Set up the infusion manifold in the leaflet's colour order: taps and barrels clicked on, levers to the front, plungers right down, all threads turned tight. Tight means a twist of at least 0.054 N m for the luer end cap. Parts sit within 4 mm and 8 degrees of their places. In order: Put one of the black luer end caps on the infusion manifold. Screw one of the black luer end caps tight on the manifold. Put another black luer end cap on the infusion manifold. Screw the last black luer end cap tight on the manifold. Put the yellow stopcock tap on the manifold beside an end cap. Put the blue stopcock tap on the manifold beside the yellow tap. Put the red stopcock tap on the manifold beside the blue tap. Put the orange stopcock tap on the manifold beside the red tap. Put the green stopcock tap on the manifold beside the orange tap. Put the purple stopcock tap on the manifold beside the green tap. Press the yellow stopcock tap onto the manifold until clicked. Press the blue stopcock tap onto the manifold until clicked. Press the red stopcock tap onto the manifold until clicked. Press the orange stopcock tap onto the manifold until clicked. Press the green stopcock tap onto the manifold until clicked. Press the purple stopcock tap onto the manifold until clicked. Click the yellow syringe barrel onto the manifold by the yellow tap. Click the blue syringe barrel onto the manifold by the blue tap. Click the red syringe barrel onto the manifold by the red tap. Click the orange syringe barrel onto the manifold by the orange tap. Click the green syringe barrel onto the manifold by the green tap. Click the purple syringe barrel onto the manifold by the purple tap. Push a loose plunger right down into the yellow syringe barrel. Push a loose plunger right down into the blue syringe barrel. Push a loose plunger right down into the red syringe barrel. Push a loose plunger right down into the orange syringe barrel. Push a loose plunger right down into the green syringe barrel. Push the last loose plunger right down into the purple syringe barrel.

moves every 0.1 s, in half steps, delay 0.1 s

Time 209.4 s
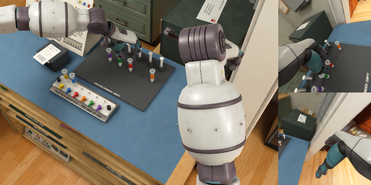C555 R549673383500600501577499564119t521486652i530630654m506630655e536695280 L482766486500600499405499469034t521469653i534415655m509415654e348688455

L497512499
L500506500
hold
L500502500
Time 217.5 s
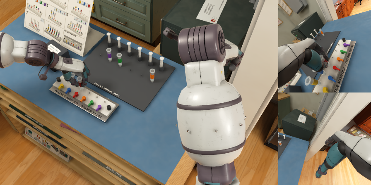C555 R549673382500600501577499564119t521486652i530630654m506630655e536694280 L427776455506600500405505469004t523453652i535429654m508429653e288700437

hold
hold
hold
L498514501t501479492i496513495
L500506500t501480493i496512496m500509497
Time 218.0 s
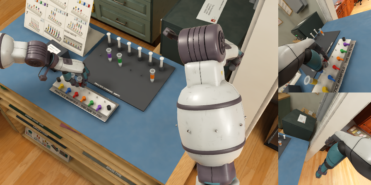C555 R549673382500600501577499564119t521486652i530630654m506630655e536694280 L427777455506600500405506469003t523452652i535428655m508429653e287701437

L502498499
L502492499t501481493
hold
L500496500
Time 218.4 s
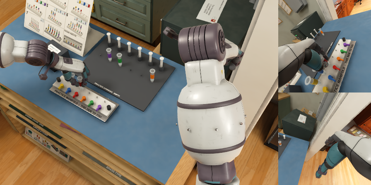C555 R549673383500600501577499564119t521486652i530630654m506630655e536694280 L427776455505600500405504469004t523452652i534427655m508429654e287701437

Lt501482493i497513495m500509496
hold
Lt500483493
L500500500
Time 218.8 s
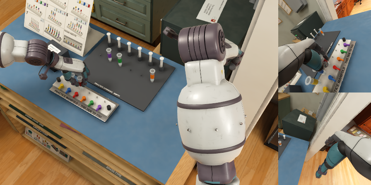C555 R549673383500600501577499564119t521486652i530630654m506630655e536694280 L427776455505600499405504469004t523452652i534427655m508429654e288700437

L499504498
L499508498
L497512499
L497514499t500491497i499506498m500504498
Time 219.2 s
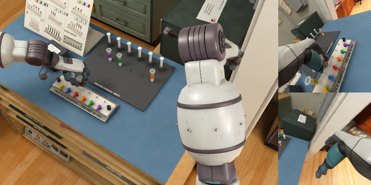C555 R549673383500600501577499564119t521486652i530630654m506630655e536694280 L427776455505600500405505469004t523453652i534428655m508430653e288700437

Lt500499500i500499500m500500501
Lt500501500m500499500
hold
Lt500501500i499499500m500498500
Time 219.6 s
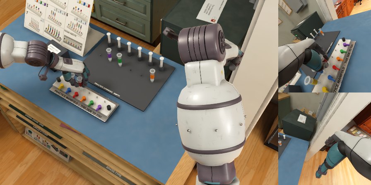C555 R549673383500600501577499564119t521486652i530630654m506630655e536694280 L427777454505600500405505469007t523454653i535426655m507429653e287701437

Lt500501500
Lt500505500i499495500m500494501
Lt499511500i499491499m501488501
Lt499511500i499490499m502485501
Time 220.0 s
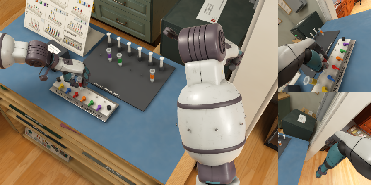C555 R549673383500600501577499564119t521486652i530630654m506630655e536694280 L427778454505600499405505469013t523457653i534422655m507425654e288701437

Li500494499m502491500
Li500499500m501499500
Li500502500
Lt500501501
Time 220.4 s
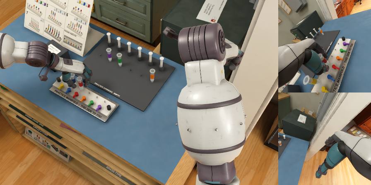C555 R549673383500600501577499564119t521486652i530630654m506630655e536694280 L427778454505600499405504469031t522467653i534415654m509415654e288701437

hold
L500496500
L500488500
L502474499
L502456499503500501500
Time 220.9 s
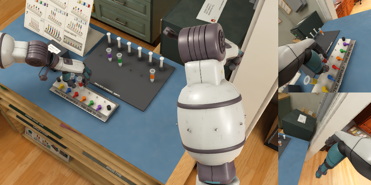C555 R549673383500600501577499564119t521486652i530630654m506630655e536694280 L427777454505600499405504469031t522468653i533417654m509416654e287701437

L504446499
L502446499503500501500
L502454499t500496500i500502501m500503501
L501466502t500495500i500504501m500504501
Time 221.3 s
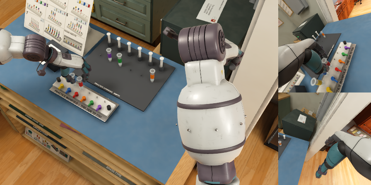C555 R549673383500600501577499564119t521486652i530630654m506630655e536694280 L427767454504600501405504469031t522468653i533417654m509416654e287700437

L501480502t500495500i500505500m500505500
L500492500t500495500i500507500m500506500
Lt500495500i500507500m500506500
Lt500495500i500506500m500505500
